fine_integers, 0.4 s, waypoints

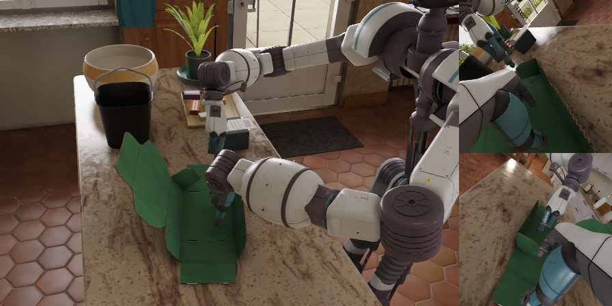R 577 -199 95, 4 -3 -100, 28 96 -2, 56, tips 21 5 153, 21 109 154, 9 54 93. L 635 28 43, 15 -3 -99, 26 97 1, 38, tips 21 -18 153, 22 -98 154, 9 -54 92. Base. Camera 947 1042 938, -27 -79 -55, -95 30 3
57690,-19878,9470,4415,30651,-384,5586,2109,510,15333,2142,10875,15445,866,5398,9275,63504,2829,4322,3854,29650,-190,3785,2108,-1800,15281,2172,-9835,15446,871,-5416,9182,0,0,0

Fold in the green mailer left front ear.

61076,-12122,11429,4182,30994,-205,4213,2108,1521,15334,2142,9871,15445,867,5440,9252,62493,5482,11325,3754,29609,24,4673,2109,-1066,15292,2140,-10543,15456,872,-5419,9258,-43,4,-1
